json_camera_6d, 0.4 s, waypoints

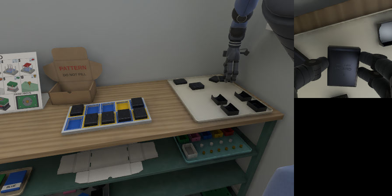R 477 -126 1042, 3 87 50, -13 50 -86, 51, tips 0 -37 176, 15 37 178, -15 37 178. Base. Camera 498, -2 -87 -49
{"arm": {"position": [0.477, -0.126, 1.042], "rotation": [0.990, 0.041, -0.132, -0.134, 0.500, -0.856], "gripper": 0.051, "thumb": [0.000, -0.037, 0.176], "index": [0.015, 0.037, 0.178], "middle": [-0.015, 0.037, 0.178]}, "base": [0.000, 0.000, 0.000]}

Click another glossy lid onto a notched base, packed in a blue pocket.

{"arm": {"position": [0.443, -0.074, 0.954], "rotation": [0.772, 0.296, -0.563, -0.635, 0.399, -0.661], "gripper": 0.036, "thumb": [0.000, -0.012, 0.168], "index": [0.015, 0.017, 0.173], "middle": [-0.015, 0.017, 0.173]}, "base": [0.000, 0.000, 0.000]}
